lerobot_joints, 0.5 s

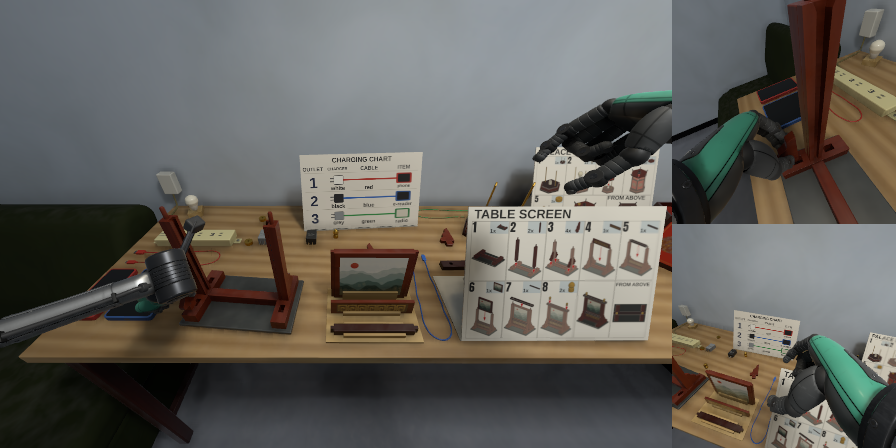R joints 31 61 20 119 86 -87 39, 444 -304 1204, 17 54 -83, 98 -4 17, 38, tips 15 11 124, 15 83 126, 6 44 74, -10 41 66, -21 39 60. L joints 59 68 -71 121 29 -98 144, 480 338 893, 41 -3 -91, -9 -100 -1, 7, tips 15 -35 124, 23 -58 125, 6 -57 126, -10 -43 56, -22 -42 51. Torso joints 264. Base. Head 0 30. Camera 137 0 1333, 81 0 -59, 0 -100 0
{"right_j1.pos": 31.4, "right_j2.pos": 61.2, "right_j3.pos": 20.5, "right_j4.pos": 119.0, "right_j5.pos": 86.0, "right_j6.pos": -87.3, "right_j7.pos": 39.5, "right_grip.pos": 40, "right_thumb_x.pos": 14.7, "right_thumb_y.pos": 10.5, "right_thumb_z.pos": 124.1, "right_index_x.pos": 14.9, "right_index_y.pos": 83.3, "right_index_z.pos": 125.5, "right_middle_x.pos": 6.4, "right_middle_y.pos": 43.6, "right_middle_z.pos": 74.1, "right_ring_x.pos": -10.1, "right_ring_y.pos": 40.5, "right_ring_z.pos": 66.2, "right_little_x.pos": -21.1, "right_little_y.pos": 38.9, "right_little_z.pos": 60.0, "left_j1.pos": 59.0, "left_j2.pos": 67.7, "left_j3.pos": -70.7, "left_j4.pos": 121.0, "left_j5.pos": 29.2, "left_j6.pos": -97.9, "left_j7.pos": 144.3, "left_grip.pos": 7, "left_thumb_x.pos": 15.0, "left_thumb_y.pos": -35.4, "left_thumb_z.pos": 124.4, "left_index_x.pos": 23.3, "left_index_y.pos": -57.6, "left_index_z.pos": 125.3, "left_middle_x.pos": 5.8, "left_middle_y.pos": -56.7, "left_middle_z.pos": 125.5, "left_ring_x.pos": -10.0, "left_ring_y.pos": -42.9, "left_ring_z.pos": 55.8, "left_little_x.pos": -21.8, "left_little_y.pos": -41.7, "left_little_z.pos": 51.3, "t1.pos": 263.5, "forward.pos": 0.0, "left.pos": 0.0, "turn_left.pos": 0.0, "pan.pos": 0.0, "tilt.pos": 30.0}

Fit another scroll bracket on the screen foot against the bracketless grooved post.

{"right_j1.pos": 31.4, "right_j2.pos": 61.3, "right_j3.pos": 20.4, "right_j4.pos": 118.9, "right_j5.pos": 86.0, "right_j6.pos": -87.3, "right_j7.pos": 39.4, "right_grip.pos": 40, "right_thumb_x.pos": 14.7, "right_thumb_y.pos": 10.6, "right_thumb_z.pos": 124.1, "right_index_x.pos": 14.8, "right_index_y.pos": 83.5, "right_index_z.pos": 125.5, "right_middle_x.pos": 6.4, "right_middle_y.pos": 43.7, "right_middle_z.pos": 73.4, "right_ring_x.pos": -10.2, "right_ring_y.pos": 40.6, "right_ring_z.pos": 66.3, "right_little_x.pos": -20.8, "right_little_y.pos": 39.3, "right_little_z.pos": 59.6, "left_j1.pos": 58.9, "left_j2.pos": 66.2, "left_j3.pos": -71.4, "left_j4.pos": 119.3, "left_j5.pos": 25.9, "left_j6.pos": -97.1, "left_j7.pos": 143.8, "left_grip.pos": 0, "left_thumb_x.pos": 15.4, "left_thumb_y.pos": -53.5, "left_thumb_z.pos": 117.6, "left_index_x.pos": 21.8, "left_index_y.pos": -49.1, "left_index_z.pos": 122.3, "left_middle_x.pos": 5.3, "left_middle_y.pos": -45.2, "left_middle_z.pos": 119.7, "left_ring_x.pos": -10.1, "left_ring_y.pos": -43.1, "left_ring_z.pos": 55.4, "left_little_x.pos": -21.1, "left_little_y.pos": -40.9, "left_little_z.pos": 52.0, "t1.pos": 263.5, "forward.pos": 0.0, "left.pos": 0.0, "turn_left.pos": 0.0, "pan.pos": -0.1, "tilt.pos": 30.0}
